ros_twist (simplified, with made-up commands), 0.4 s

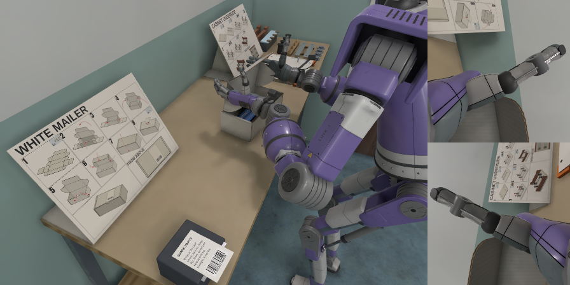R 488 -76 1014, 62 70 35, 79 -56 -26, 76, tips 123 19 41, 19 103 125, 4 116 124, -13 115 119. L 487 87 1016, 63 -69 36, -77 -58 26, 81, tips 123 -20 41, 21 -115 120, 4 -117 124, -15 -113 119. Base. Camera 18 858 1455, 46 -62 -63, -81 -59 -1

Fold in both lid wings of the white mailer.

right_twist: {linear: {x: -0.001, y: 0.010, z: 0.000}, angular: {x: 0.00, y: 0.00, z: 0.00}}
right_gripper: {position: 0.076}
right_thumb: {thumb_x: 0.000, thumb_y: 0.000, thumb_z: 0.000}
right_index: {index_x: 0.000, index_y: 0.000, index_z: 0.000}
right_middle: {middle_x: 0.000, middle_y: 0.000, middle_z: 0.000}
right_ring: {ring_x: 0.000, ring_y: 0.000, ring_z: 0.000}
left_twist: {linear: {x: 0.000, y: -0.010, z: -0.003}, angular: {x: 0.00, y: 0.00, z: 0.00}}
left_gripper: {position: 0.081}
left_thumb: {thumb_x: 0.000, thumb_y: 0.000, thumb_z: 0.000}
left_index: {index_x: 0.000, index_y: 0.000, index_z: 0.000}
left_middle: {middle_x: 0.000, middle_y: 0.000, middle_z: 0.000}
left_ring: {ring_x: 0.000, ring_y: 0.000, ring_z: 0.000}
cmd_vel: {linear: {x: 0.000, y: 0.000}, angular: {z: 0.000}}
